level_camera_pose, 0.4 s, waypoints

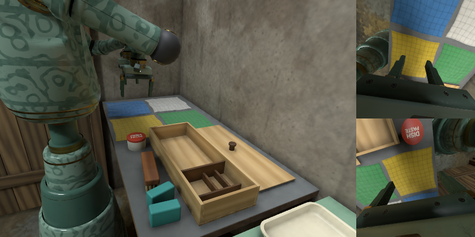R -175 256 871, -10 99 4, -93 -8 -37, 110. L -237 247 1056, 1 100 -1, 92 -1 40, 50. Base. Camera 1263, 1 39 92, 100 -3 0
R456564468490599504407492463110 L441562514501600499592499540050 B500500500

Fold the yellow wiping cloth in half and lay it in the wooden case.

R461564467499600499408499461110
